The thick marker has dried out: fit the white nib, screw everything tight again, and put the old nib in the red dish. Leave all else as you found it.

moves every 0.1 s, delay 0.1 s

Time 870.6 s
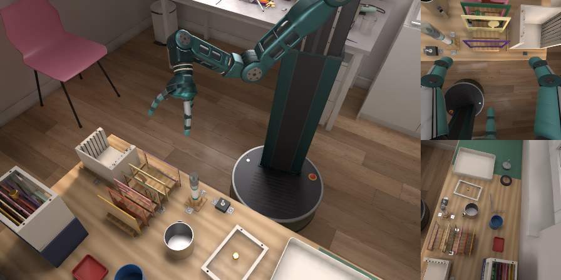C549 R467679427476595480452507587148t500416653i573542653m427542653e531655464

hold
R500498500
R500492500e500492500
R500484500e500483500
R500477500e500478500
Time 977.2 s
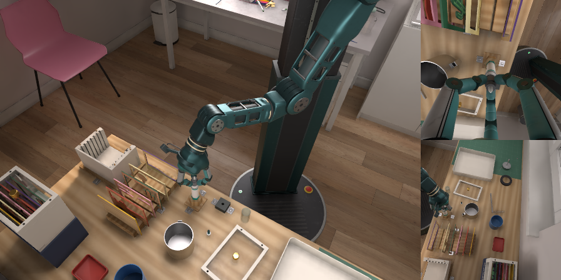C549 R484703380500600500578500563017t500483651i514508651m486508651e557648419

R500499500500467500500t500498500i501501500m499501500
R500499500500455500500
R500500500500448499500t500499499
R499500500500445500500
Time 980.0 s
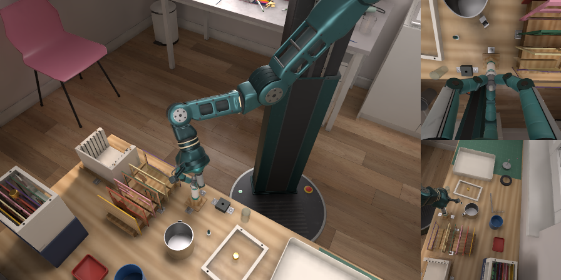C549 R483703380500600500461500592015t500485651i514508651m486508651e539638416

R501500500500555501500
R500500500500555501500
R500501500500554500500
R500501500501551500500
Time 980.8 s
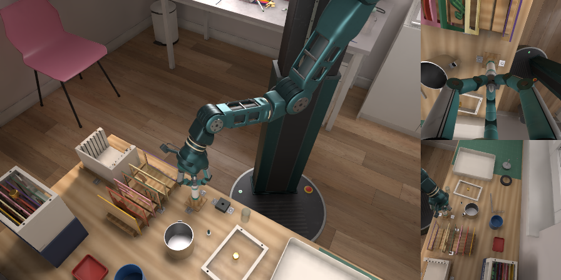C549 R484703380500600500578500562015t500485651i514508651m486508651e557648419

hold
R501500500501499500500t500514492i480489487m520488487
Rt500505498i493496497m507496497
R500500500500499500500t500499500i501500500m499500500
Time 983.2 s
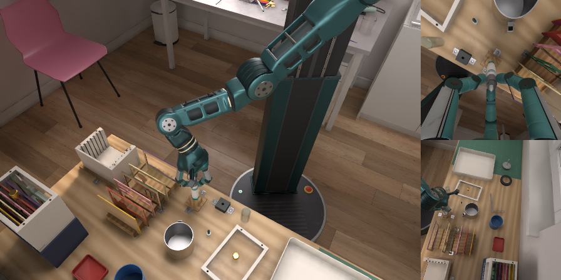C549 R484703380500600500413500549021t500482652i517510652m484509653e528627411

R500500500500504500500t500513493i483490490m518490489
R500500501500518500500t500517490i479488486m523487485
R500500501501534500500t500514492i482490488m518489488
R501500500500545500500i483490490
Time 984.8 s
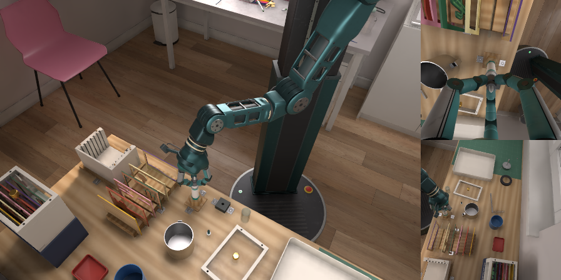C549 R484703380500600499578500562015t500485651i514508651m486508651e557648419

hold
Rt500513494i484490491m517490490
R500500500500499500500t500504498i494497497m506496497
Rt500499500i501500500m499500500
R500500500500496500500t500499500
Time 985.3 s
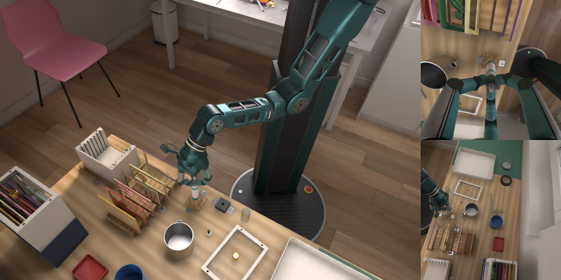C549 R484703380500600500578500563016t500484651i515508651m486508652e557648419

R500500500500482500500t500498500i501501500m499501500
R500500501500466500500t500498500i501501500m498501500
R500500501500454500500t500497500i502501500
R500500500500448500500t500498499
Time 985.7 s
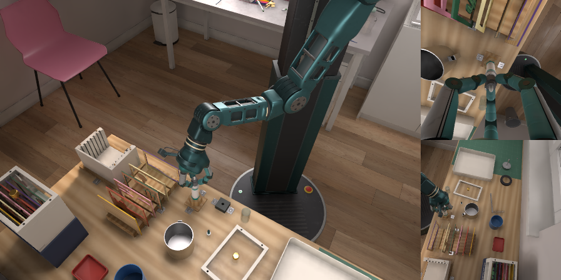C549 R484703380500600500559500581021t500481652i516510652m484509652e555647419

R499499500500446500500t500499500i501500500m498501500
R499499500500445500500t500499500i501501500m498501500
R499499500500445500500t500498501m498501500
R500499500500445499500t500498501i502501501m498501500
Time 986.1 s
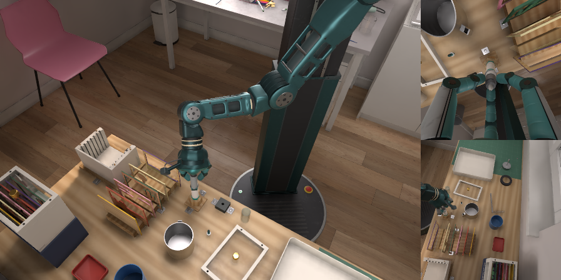C549 R484703380500600501483499599025t500479651i518510652m482510652e544641418

R500499499500445499500t500498501
R500499499500449500500
R500499500500468499500
hold
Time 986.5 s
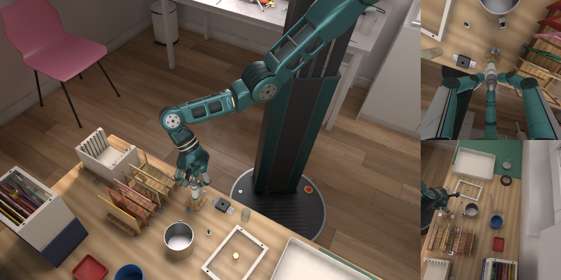C549 R484703380499600500418499557028t500477652i519511652m480511652e530629412

R500500500500498500500
hold
hold
R500500500500501500500t500503500i498499500m502499500
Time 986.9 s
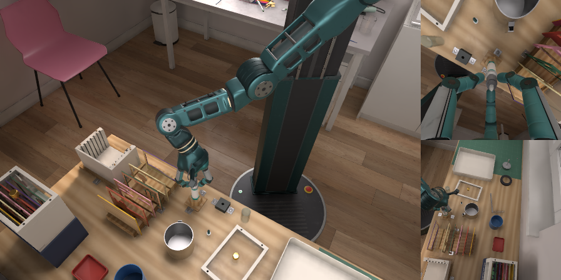C549 R484703380500600500412500547029t500477652i520511652m480511652e527627410

R500500500500502500500t500505500i496498500m503498500
R500500500500502500500
Rt500504500i496498500m504498500
R500500500500501500500t500501500i499499500m501500500
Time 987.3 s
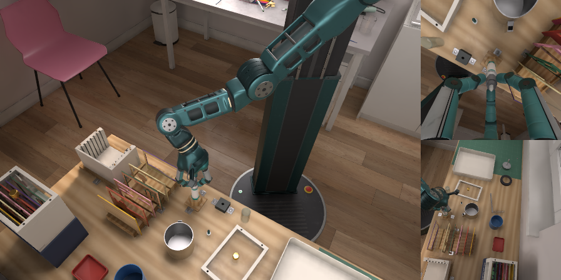C549 R484703380500600500413500549022t500481652i517510653m482510652e528627411

R500500500500504500500t500509496i488493494m511494495
R500500500500518500500t500515492i481489488m518490489
R500500500500534500500t500514493i482490489m517490490
R500500501500546500500
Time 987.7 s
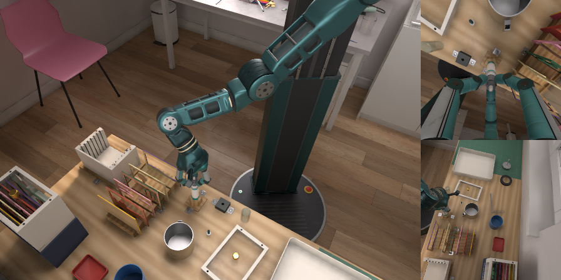C549 R483703380500600500419500559017t500484652i514508652m485509652e530629412

R501500501500552500500t500514493i481489489m518489489
R501500501500554500500t500516491i479488486m521488487
R501500500500554500500t500517491i478487486m521488486
R501501500500554501500
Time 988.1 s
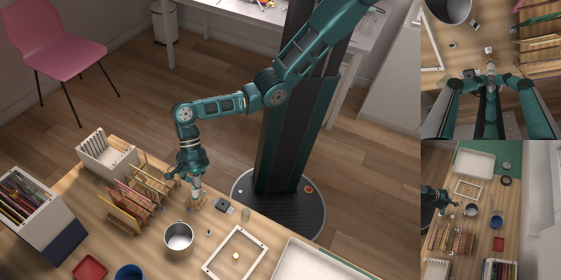C549 R483703380501600500481500598016t500485651i514508651m485509651e542640418

R501501500500555501500
R501500500500554500500
R500500499500550500500
R500500499501532501500
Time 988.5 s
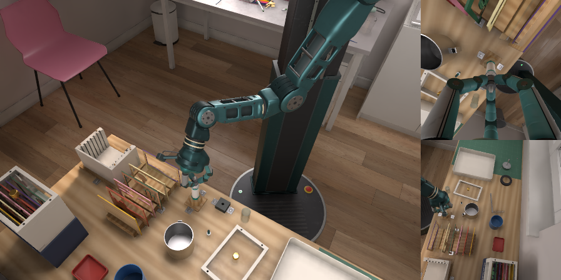C549 R484703380501600500558500582015t500485651i514508651m485508651e554647419

R500500500501512501500
hold
hold
R500500500
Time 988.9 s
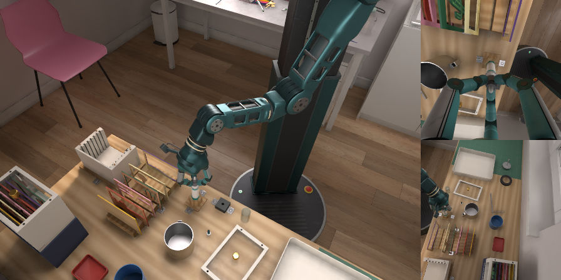C549 R483703380500600499579500562015t500485651i514508651m485508651e557648419

Rt500514493i482490489m517490490
Rt500505498i493496497m507496497
R500500500500499500500t500499500i501500500m499500500
Rt500499500
R500500500500497500500t500498500i501501500m499501500
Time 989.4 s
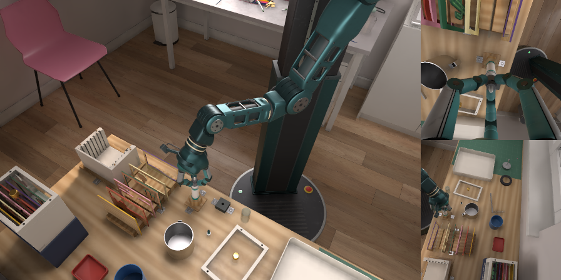C549 R483703380500600500578500563017t500484652i515509652m485509652e557648419

R501500500500483500500t500498500i501501500m499501500
R501500500500468500500t500497499i502501499m498501499
R500500501500456500500
R499500501500449500500t500498500i502501500m499501500
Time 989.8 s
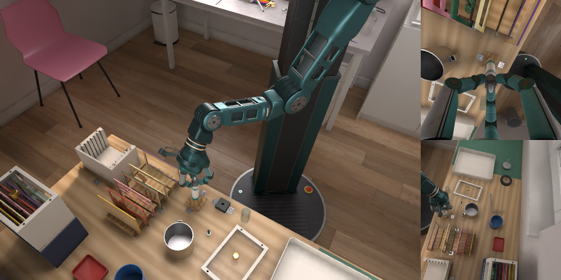C549 R484703380500600500560500580022t500481652i516510652m483510651e555647419

R499500500500445500500t500498501i502501501
R499500500500445500500i502501501m499501501
R499499500500445500500t500498501i502501501m499501501
R500499500500445499500
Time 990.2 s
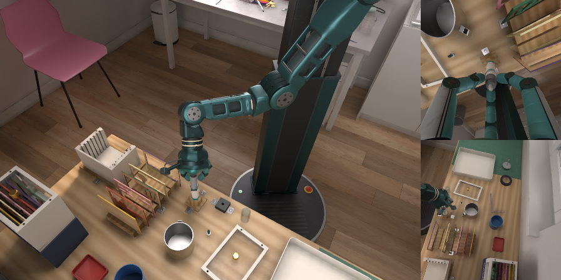C549 R484703380499600501486499599026t500478652i518511652m481511651e544642418

R500499499500445499500
R500499499500448500500
R500499500500466499500
R501499500500487499500
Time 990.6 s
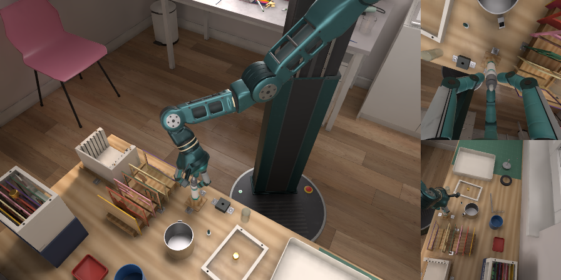C549 R483703380499600500419499558029t500477652i520511652m481511652e530630412

hold
hold
Rt500502500i498499500m501499500
R499500500500501500500t500505500i496498500m504498500
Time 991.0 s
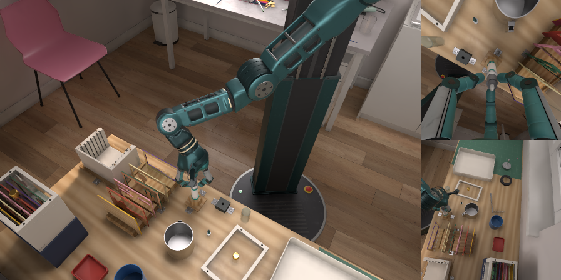C549 R484703380500600500412500548029t500477652i520511652m481511652e528627411

R499500500500502500500i496497500
Rt500505500i496498500m504498500
R500500500500501500500t500503499i496498498m503498499
R501500500500504500500t500510495i487492492m513493493
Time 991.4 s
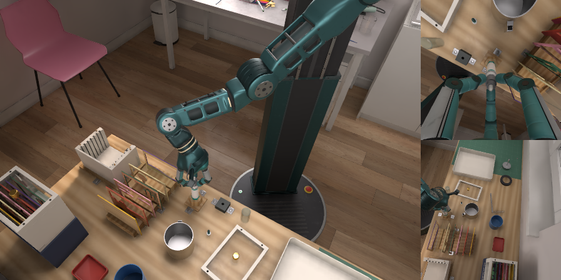C549 R483703380500600500413500550020t500482652i516509653m484509652e528627411

R500500500500518500500t500516491i478488486m521488487
R500501500500534500500t500516491m521488487
R500500500500545500500t500517491i478487486m522487486
R501500501500551500500t500518491i477487485m523487485
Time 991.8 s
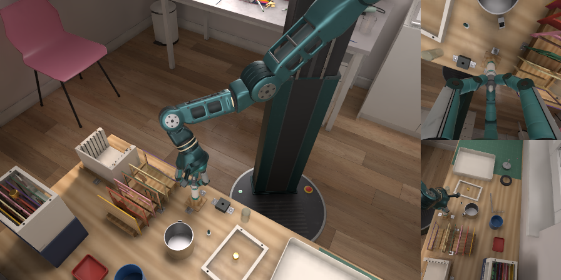C549 R483703380500600500429500571015t500484651i514508651m486508651e532632413

R501500501500554500500t500518490i476486484m523487484
R501500500500555500500
R501501500500555501500i477487485m523487485
R501501500500554501500
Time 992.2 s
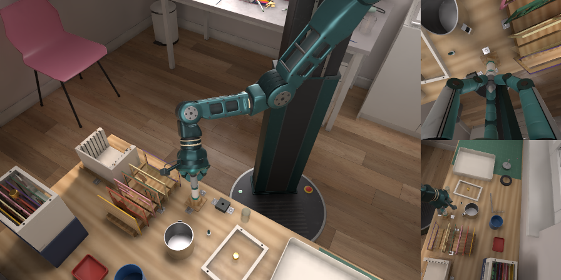C549 R484703380501600500500500600015t500484651i514508651m486508651e545643418

R501500500501553500500
R500500499501550500500
R499500499500533501500
hold
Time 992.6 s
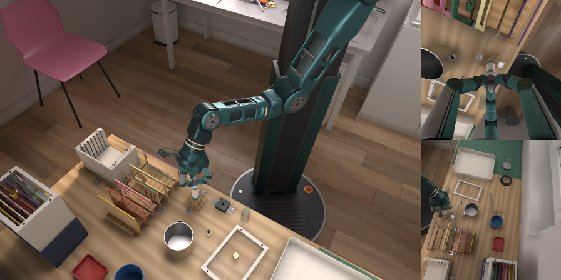C549 R484703380501600500571499570015t500485651i514508651m486508651e556648419

hold
hold
Rt500510495i487492493m513492493
R501500500501499500500t500501500i499499500m501499500
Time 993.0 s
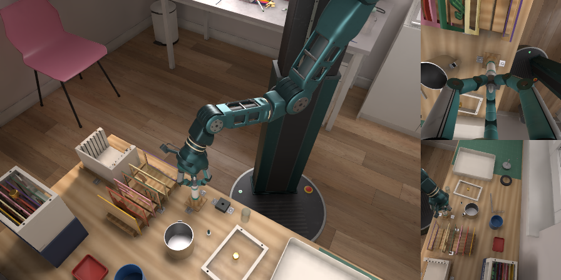C549 R483703380501600499578500562015t500485651i514508651m486508651e557648419

Rt500499500i501500500m499500500
R500500500500496500500t500499500i501501500m499501500
R500500501500482500500t500498499i501501499m499501499
R500500501500466500500t500498499i502501499m498501499
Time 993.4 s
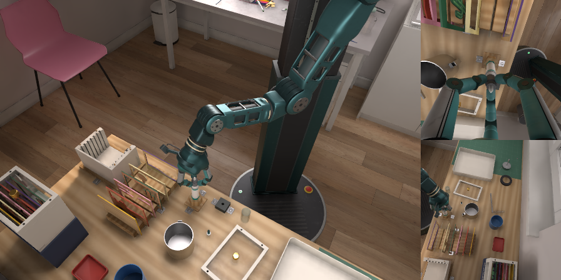C549 R484703380500600500577500564019t500483652i516509652m484509652e557648419

R500500500500454500500t500498499
R499500500500448500500
R499500500499446500500t500499500
R499500500499445500500t500498501i501501501m499501501
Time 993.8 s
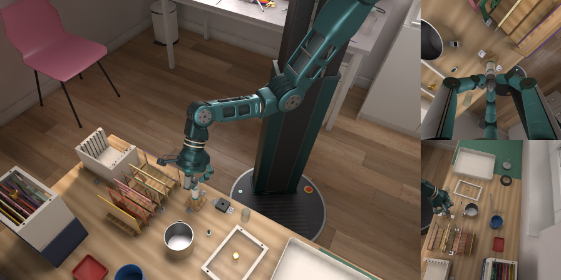C549 R484703380500600501524499597023t500480651i517510651m483510651e550645419

R499499500500445500500i502501501
R499499500500445500500t500498501m498501501
R500499499500445499500t500498501
R500499499500449499500i501501501
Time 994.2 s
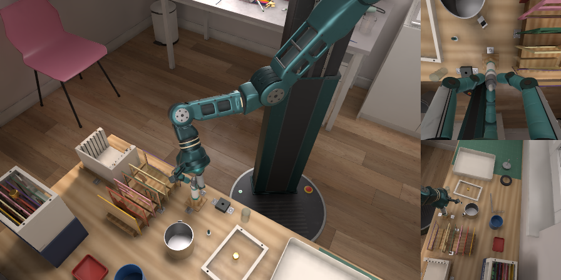C549 R483703380499600500445500584026t500479652i519511652m481511652e536636415

R500499500500468500500
R501499500
hold
hold
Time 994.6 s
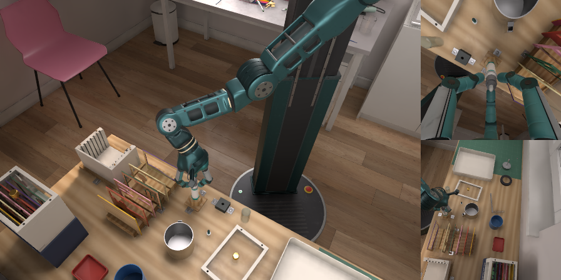C549 R483703380500600499412500548029t500477652i520511653m481511652e528627411

Rt500502500i497498500m501499501
R499500500501501500500t500504500i495497500m503498501
Rt500505500
R500500500500502500500t500504500i496498500m505497500
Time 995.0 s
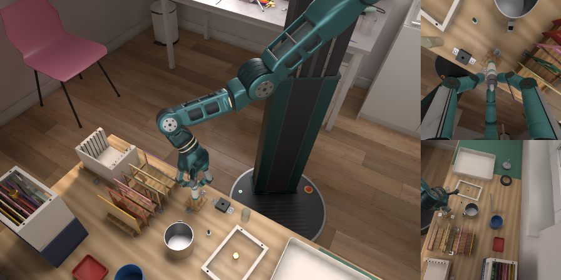C549 R484703380500600500413500549026t500479652i518510653m481511653e528627410

Rt500503499i495497498m506497498
R500500500500504500500t500511495i485491491m516491491
R500501500500518500500t500518490i476486484m524486484
R500501500500534500500t500517491i479488486m521488486
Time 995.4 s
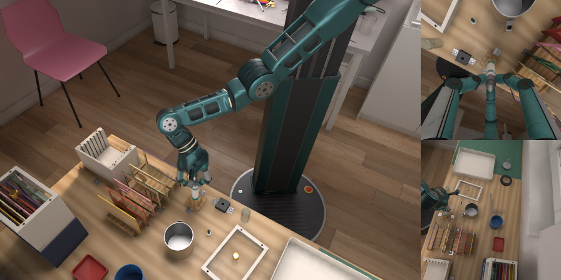C549 R484703380500600500414500552018t500482652i514508652m485509653e528627411

R500500500500545500500t500516492i480489488m520488487
R501500501500551500500t500516492i480488487m521488487
R501500501499554500500t500517491i479488486m521487486
R501500500499555500500
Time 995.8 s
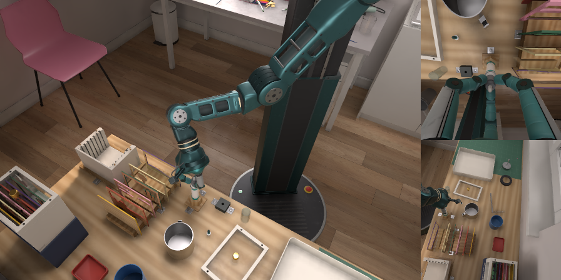C549 R483703380500600501461499592016t500483651i513508651m486508652e538638416

R501500500500555500500
R501500500501554501500
R501501500501553501500
R501501499500550501500
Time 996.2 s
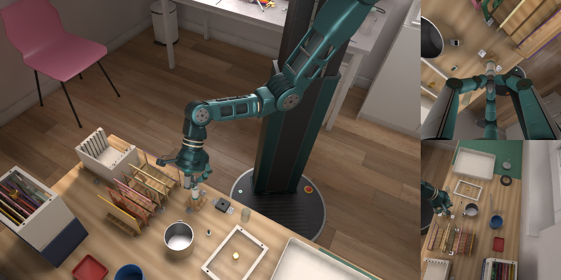C549 R484703380501600500540499592016t500483651i513508651m486508652e552646419

R500500499500532501500
R499500500500512501500
Ri479487486m522487485
Ri479487486m522487485
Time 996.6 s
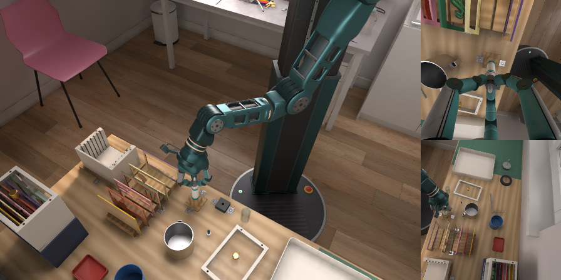C549 R484703380500600499578500562016t500483651i513508651m486508652e557648419

R501500500501500500500i479487486
R501500500t500514493i483489489m518489489
Rt500506498i493496497m507496497
R500500500500499500500t500499500i501500500m499500500
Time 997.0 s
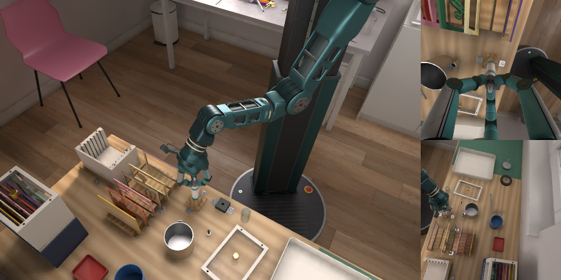C549 R484704380500600500578500562016t500483651i513508651m486508652e557648419

Rt500499500
R500500500500497500500t500498500i501501500m499501500
R500500500500483500500t500498500i501501500m499501500
R500500500500467500500t500497499i502501499m498501499
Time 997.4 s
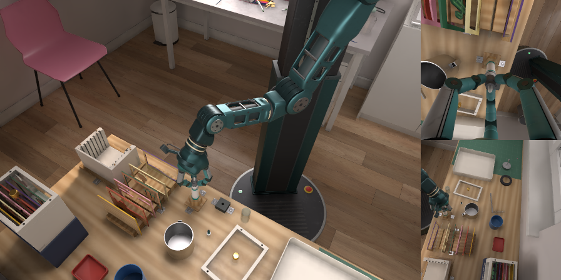C549 R484703380500600500577500564020t500481652i515509652m484509652e557648419

R500500501500456500500
R500500501500449500500t500499500i503502500m498501500
R499500500500446500500m498501501
R499499500500445500500t500499501m498501501
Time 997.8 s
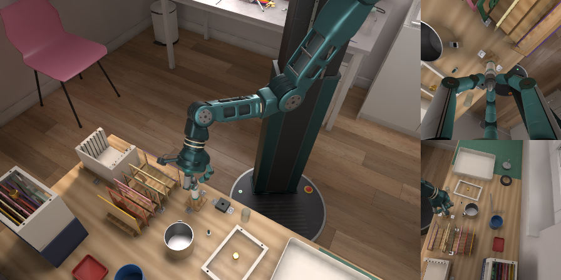C549 R484704380500600500526500596024t500478651i517510651m482510651e551645419

R499499500500445500500i502501501
R499499500500445500500
R500499499500445499500
R500499499500448499500
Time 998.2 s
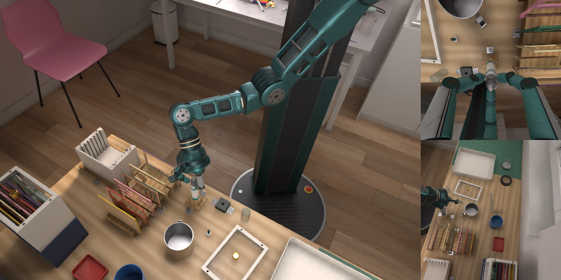C549 R483703380499600500447499585028t500478652i519511652m481511652e537636416

R500499500500466499500
R501499500500487500500
R501500500
hold
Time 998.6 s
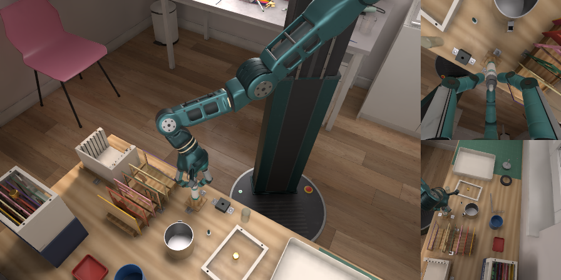C549 R483703380500600500412500548028t500478652i520511652m481511652e528627411

hold
hold
hold
R499500500
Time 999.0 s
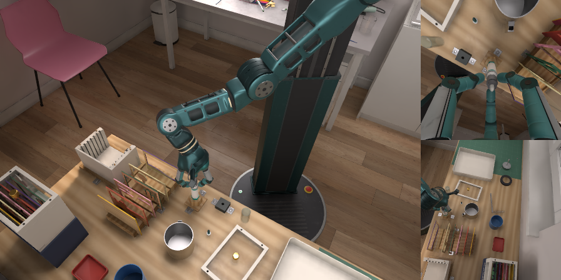C549 R484703380500600500412500548028t500478652i520511652m481511652e528627410

R499500500
hold
hold
Rt500504500i496498500m504498500
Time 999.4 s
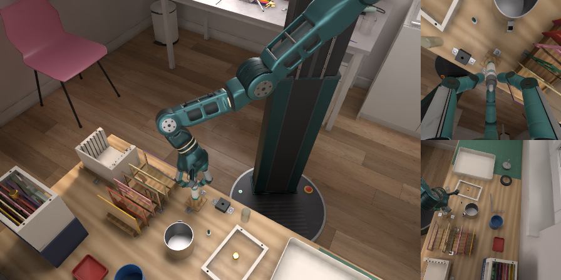C549 R483703380500600500412500548028t500478652i520511652m481511652e527626410

R500500500500501500500
Ri496498500m504498500
R500500500500501500500t500499500i499500500m501500500
R500500500500502500500t500507497i490494495m510494495
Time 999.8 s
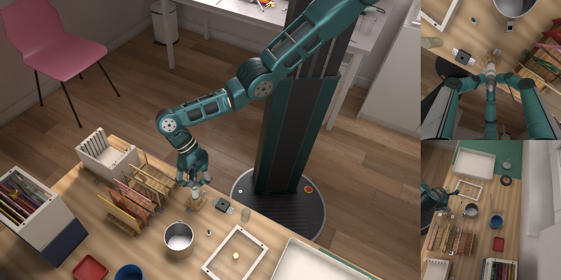C549 R483703380500600500413500549021t500481652i516509652m484509652e527627410

R500500500500505500500t500517492i479488487m521488487
R500500500500518500500t500525486i470483477m530483477
R500500500500533500500t500524486i470483477m530483477
R500500500500545500500i472484479m529484479
